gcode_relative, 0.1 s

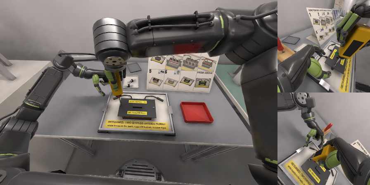R 386 122 205, 0 0 -100, 94 35 0, 36, tips 16 20 124, 22 71 125, 4 72 125, -12 67 121, -28 67 109. L 435 175 115, -46 -53 -71, -75 66 0, 66, tips 15 -6 124, 24 -87 125, 6 -88 125, -10 -40 66, -21 -39 60. Base. Head 4 48. Camera 101 7 480, 66 4 -75, 7 -100 0

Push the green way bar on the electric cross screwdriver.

T1 G91 G1 X0.4 Y-1.3 Z5.3 A0.0 B0.0 C0.0 S20.9
